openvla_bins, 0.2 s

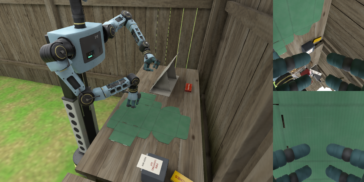R -20 110 1114, 1 83 56, 37 -52 77, 20, tips 19 -18 109, 19 18 109, -19 18 109, -19 -18 109. L 127 -150 1134, 30 88 -35, 75 -45 -49, 20, tips 19 18 109, 19 -18 109, -19 -18 109, -19 18 109. Base. Camera 808, -1 -83 -56

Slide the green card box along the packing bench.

128 128 128 128 128 128 45 128 128 128 128 128 128 128 128 128 128 128 128 100 176 168 122 5 157 44 128 128 128 128 128 128 128 128 128 128 128 128 128 128 128
